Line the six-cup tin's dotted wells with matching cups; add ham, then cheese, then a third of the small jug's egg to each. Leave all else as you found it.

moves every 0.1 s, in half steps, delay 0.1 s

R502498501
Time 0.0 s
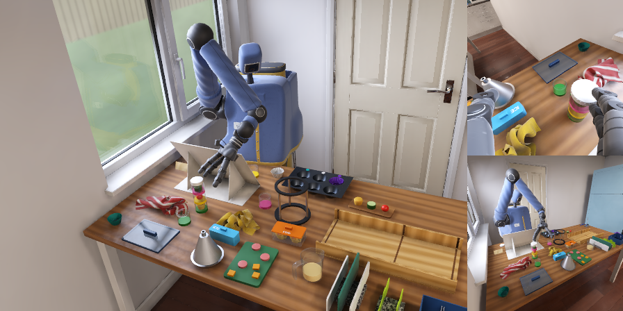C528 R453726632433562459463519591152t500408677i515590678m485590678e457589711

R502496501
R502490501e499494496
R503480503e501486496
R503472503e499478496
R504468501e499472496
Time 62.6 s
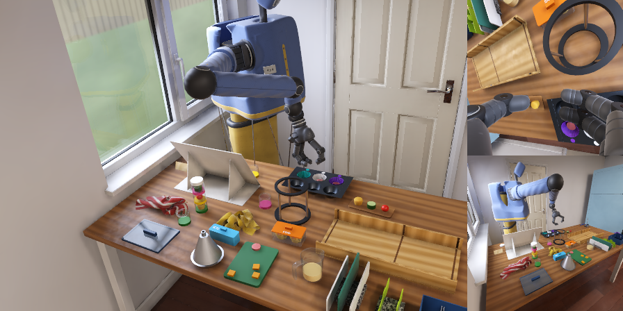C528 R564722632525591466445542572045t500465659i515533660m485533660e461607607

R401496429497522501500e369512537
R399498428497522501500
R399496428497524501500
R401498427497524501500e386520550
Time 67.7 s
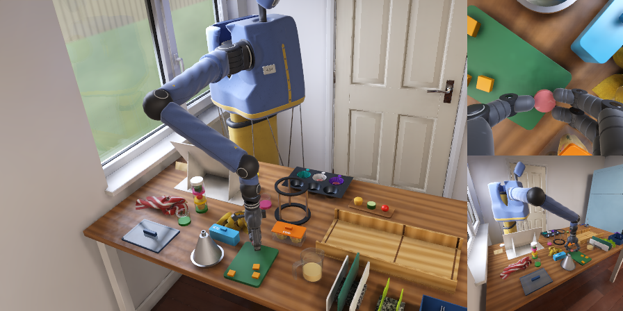C528 R497767571501600495494505600026t500473659i515521661m485521661e415628623

R523402547482496497500e456470528
R530394560478496497500e452468531
R535392570474494496500e454474532
R542394574472494495500e468478523
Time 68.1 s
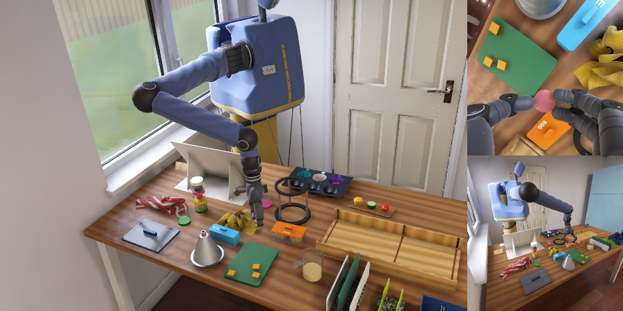C528 R502747580504598481492520598026t500473659i515521661m485521661e406623628

R546402575474494496500e483478514
R556416576478492495500
R568432578482492497500
R580450578489490496500
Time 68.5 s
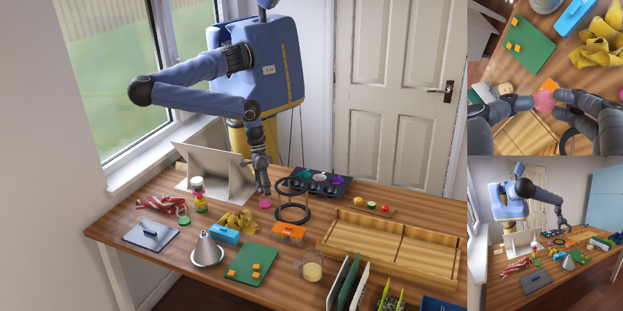C528 R515726598510592461487540591026t500473659i515521661m485521661e405616629

R591468577495490496500e573480456
R601482578499488496500e589476450
R610492578502488494500e600482449
R613496580504488493500e609486452
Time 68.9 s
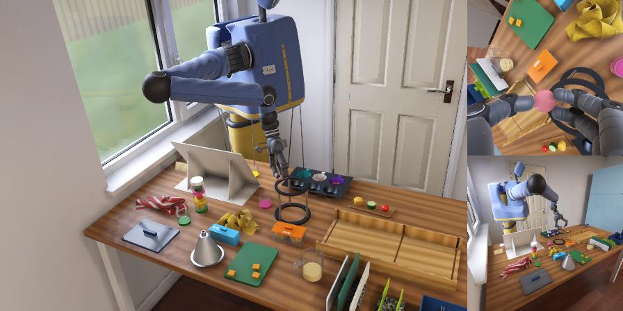C528 R537721614516590460481543589026t500473659i515521661m485521661e427611617

R612498577504488493500e612492457
R606502577506488495500e610496463
R597508579508488496500e608502471
R579518583509490499500
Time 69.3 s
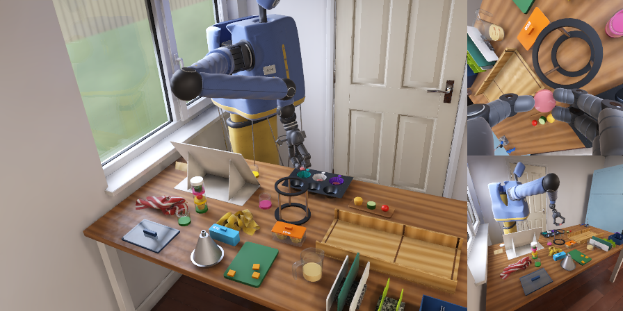C528 R561722631523591465475540588026t500473659i515521661m485521661e455608608

R562528591510492501500
R540540594513494506500
R521552601516494509500e597506493
R503562606517494512500e593498498
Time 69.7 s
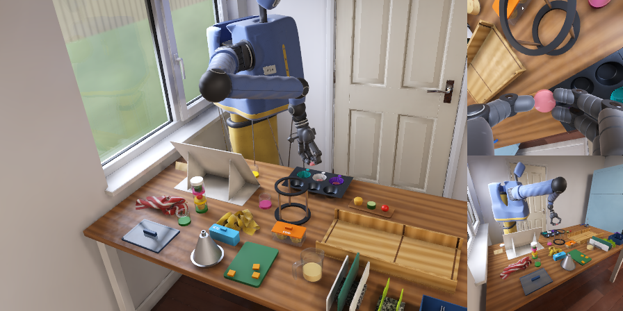C528 R570732651521595475469531590026t500473659i515521661m485521661e481610605

R491566610518494516500e587524498
R486572613520494517500e578554499
R485572608520496517500
R486572598518496516500
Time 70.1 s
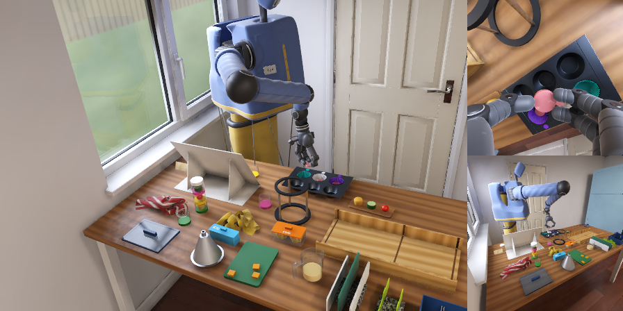C528 R568746672511598487464516592026t500473659i515521661m485521661e498615605

R490568587515496513500
R492566571512496510500
R494560553510498509500e529560509
R496548534
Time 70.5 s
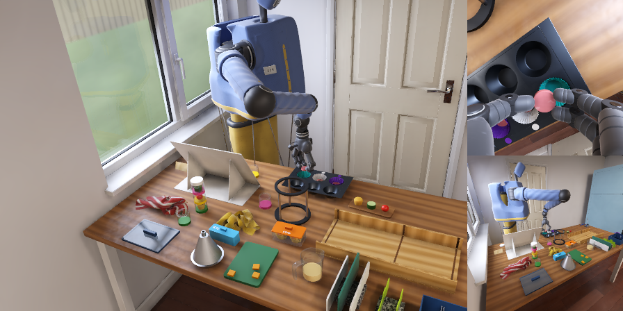C528 R565761690502600497460504592026t500473659i515521661m485521661e514632607

R500536519504500501500
R499526510
R499516504
hold
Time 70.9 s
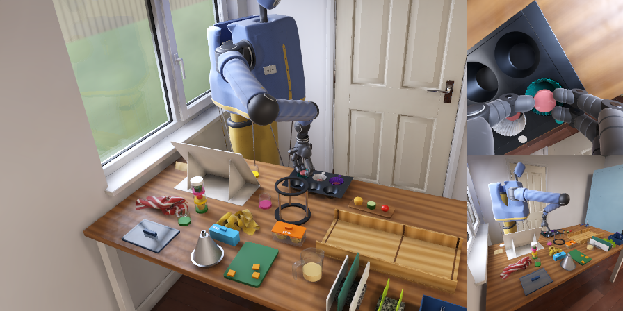C528 R565770693500600500460501592026t500473659i515521661m485521661e516641608

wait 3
R501498503
hold
R501500503
hold
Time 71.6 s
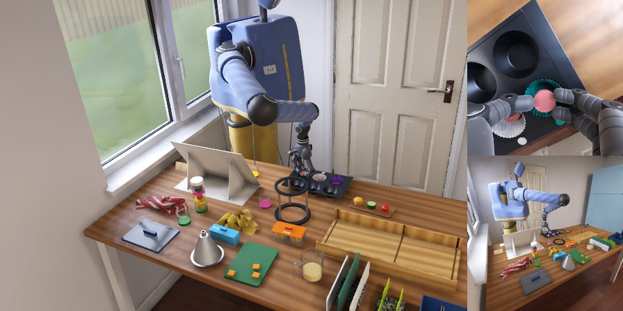C528 R565770693501600500460501592026t500473659i515521661m485521661e516641608

hold
hold
R501496503t500501500i500498499m500498499
Rt500501500i500499500m500499500
R501494503t500498500i500502500m500502500
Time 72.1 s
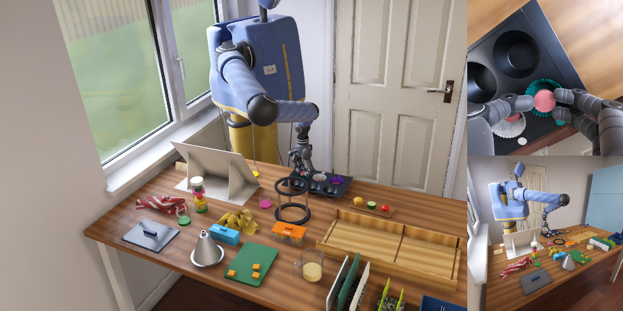C528 R565770693501600500460501592026t500472659i515521661m485521661e516641608

R499494502t500497500i500503500m500503500
R499494502t500496500i500505500m500505500
R501494503i500508500m500507500
R502486501
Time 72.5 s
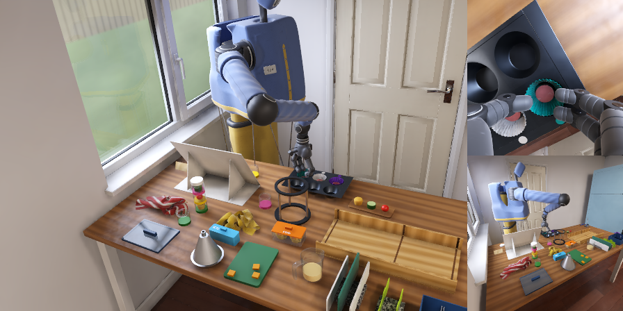C528 R565769693501600500460501592033t500469659i515525661m485525661e516641608

R502476494498498499500i500504499
R502464482496498499500t500500499m500501499
R504452468493498496500t500501500e473448492
R507438450490496493500t500501500
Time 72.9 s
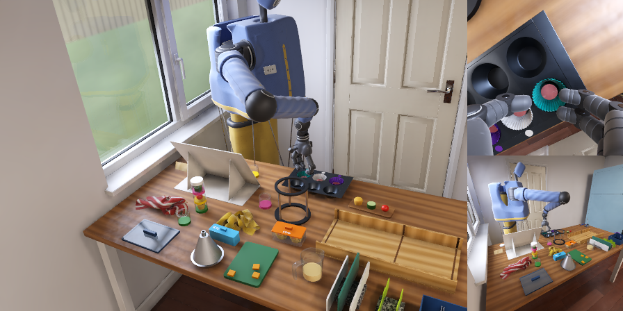C528 R566762688503600497459504591039t500468658i515530660m485529660e513633607

R510430436488496492500
R511424419485496489500
R510422407481494488500e416428493
R512424401481494488500e411430497
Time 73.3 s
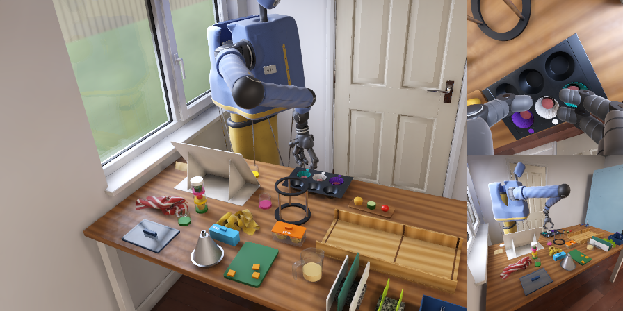C528 R568746670511598486456517588038t500469659i515530660m485529660e499617605

R515424398481494488500e404440499
R508426400481492488500e398454504
R499432403480492490500e391466506
R481444408482492492500e383478512
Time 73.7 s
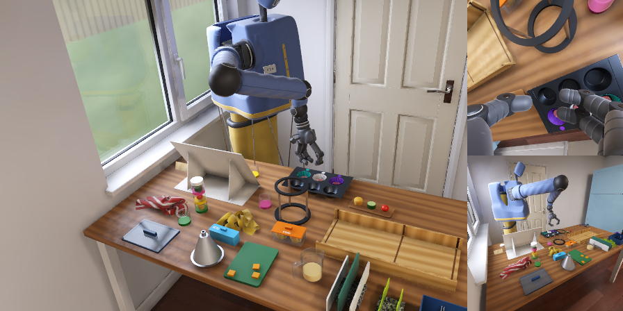C528 R570732650520595475454531583038t500469659i515530660m485529660e484607605

R464452415482492497500
R442466425485492502500
R423476430487492507500e371504525
R405486437490490512500e364508533
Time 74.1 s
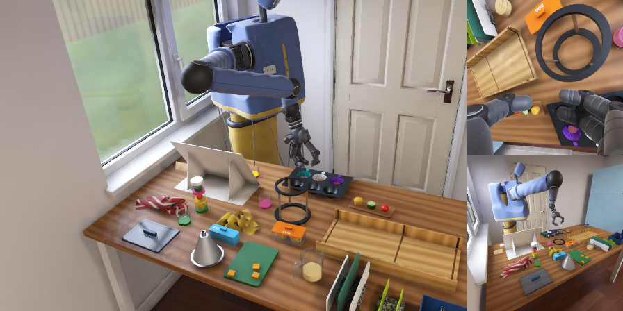C528 R557722628522591465448541575038t500469659i515530660m485529660e452603610

R393492441489490513500e362516540
R388498442491490516500e366522546
R389498440491490516500e370522554
R395498434491490516500e377524558
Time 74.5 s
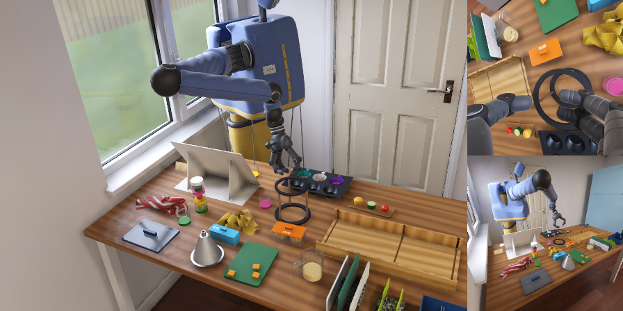C528 R532722614515591461438539568038t500469659i515530660m485529660e423606620

R401496427493490517500e387528559
R410496419493490515500e402528557
R415496410493488515500e416524555
R419496403493488515500
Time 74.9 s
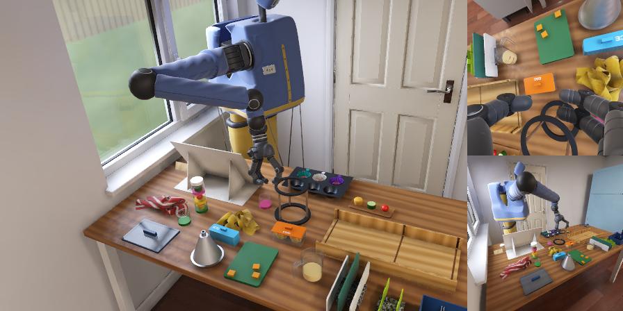C528 R511722596509591459428534560038t500469659i515530660m485529660e401611632

R425496399493488515500
R427502398496488513500
R431510399498488512500e472514523
R436522404505488510500e489508509
